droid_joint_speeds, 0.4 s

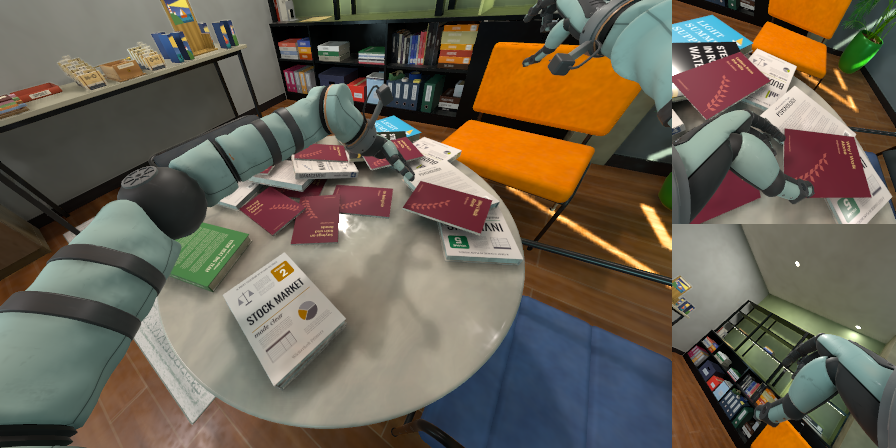R joints 101 41 -28 46 67 -29 5, 895 -177 1028, 74 29 -60, 58 16 80, 40, tips 13 3 104, 12 75 105, 5 37 62. L joints 108 43 -69 58 -85 69 -141, 716 3 848, -37 -75 -55, -86 6 50, 40, tips 13 -3 104, 13 -76 105, 5 -36 62. Torso joints 67. Base. Head 15 24. Camera 294 24 1144, 65 24 -72, 24 -97 -10

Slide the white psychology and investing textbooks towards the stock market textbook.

[0.13, -0.15, 0.03, -0.42, 1.07, -0.82, -0.37, 0.50, 0.000, 0.000, 0.000, 0.000, 0.000, 0.000, 0.000, 0.000, 0.000, 0.00, 0.00, 0.00, 0.00, 0.00, 0.00, 0.00, 0.49, 0.000, 0.000, 0.000, 0.000, 0.000, 0.000, 0.000, 0.000, 0.000, 0.000, 0.000, 0.000, 0.000, 0.00, 0.00]
